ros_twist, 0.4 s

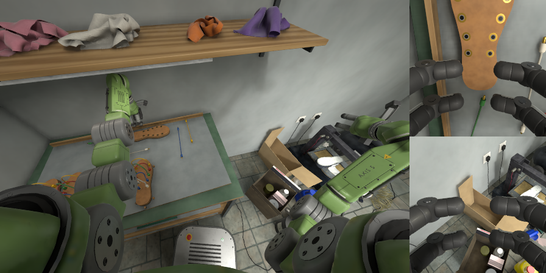R 520 -556 329, 74 -34 -58, -42 -91 0, 22, tips 19 -19 131, 18 19 130, -18 19 131, -18 -19 131. L 657 433 139, 0 0 -100, -94 -34 0, 26, tips 18 21 130, 18 -21 130, -18 -21 130, -18 21 130. Base. Camera 110 3 725, 62 4 -78, 6 -100 0

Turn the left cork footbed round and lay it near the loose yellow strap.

right_twist: {linear: {x: 0.000, y: 0.002, z: -0.034}, angular: {x: 0.00, y: 0.00, z: 0.00}}
right_gripper: {position: 0.022}
right_thumb: {thumb_x: 0.000, thumb_y: 0.000, thumb_z: 0.000}
right_index: {index_x: 0.000, index_y: 0.000, index_z: 0.000}
right_middle: {middle_x: 0.000, middle_y: 0.000, middle_z: 0.000}
right_ring: {ring_x: 0.000, ring_y: 0.000, ring_z: 0.000}
left_twist: {linear: {x: -0.002, y: 0.002, z: -0.038}, angular: {x: 0.00, y: 0.00, z: 0.00}}
left_gripper: {position: 0.027}
left_thumb: {thumb_x: 0.000, thumb_y: 0.000, thumb_z: 0.000}
left_index: {index_x: 0.000, index_y: 0.000, index_z: 0.000}
left_middle: {middle_x: 0.000, middle_y: 0.000, middle_z: 0.000}
left_ring: {ring_x: 0.000, ring_y: 0.000, ring_z: 0.000}
cmd_vel: {linear: {x: 0.000, y: 0.000}, angular: {z: 0.000}}
